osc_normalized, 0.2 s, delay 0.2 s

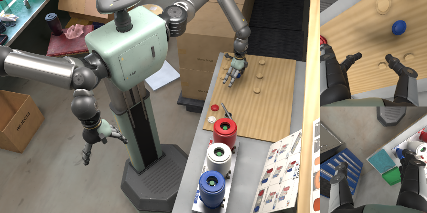R 383 -349 1368, -1 0 -100, 0 100 0, 126, tips 0 -75 145, 23 74 147, 0 74 147, -23 74 147. L 162 588 898, 0 -1 -100, -9 100 -1, 57, tips 0 39 145, 23 -98 133, 0 -37 146, -23 -103 129. Base. Camera 1053 -482 2300, -56 32 -76, 62 78 -12

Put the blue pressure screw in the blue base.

[0.002, 0.000, -0.001, 0.000, 0.000, 0.000, -1.00, 0.000, 0.000, 0.000, 0.000, 0.000, 0.000, 0.000, 0.000, 0.000, 0.000, 0.000, 0.000, -0.136, 0.147, -0.090, -0.007, 0.005, 0.124, 0.09, 0.000, 0.000, 0.000, 0.000, 0.000, 0.000, 0.000, 0.000, 0.000, 0.000, 0.000, 0.000, 0.000, 0.000, 0.000]
